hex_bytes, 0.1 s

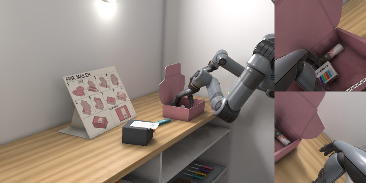R 394 435 2099, -3 100 3, -92 -4 40, 96, tips 17 -13 122, 29 106 123, 6 107 125, -18 107 121. L 270 523 1882, 2 100 -2, 86 -3 -50, 45, tips 16 -14 124, 26 -76 124, 6 -75 123, -15 -75 121. Base. Camera 1406, 0 22 98, 100 -2 0

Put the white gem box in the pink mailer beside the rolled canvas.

8008008008008008000008008008008008008008008008008008008008008008008008008008228008008008007F37FF8007F47FB8007F4800800800800
